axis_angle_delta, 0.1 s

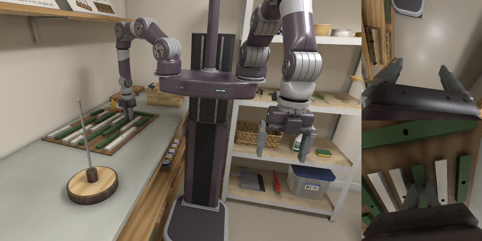R -89 -483 29, -1 0 -100, 11 99 0, 23. L 498 245 240, 0 0 -100, 0 100 0, 94. Base. Camera 1018 85 531, -90 -19 -39, -22 98 2

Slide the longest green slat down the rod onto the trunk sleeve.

right position: 1.1 0.3 3.2; rotation: 0.30 -0.95 -0.02 0.6; gripper: 0.0
left position: 0.0 0.0 0.0; rotation: -0.99 -0.13 0.02 0.1
base: 0.0 0.0 0.0
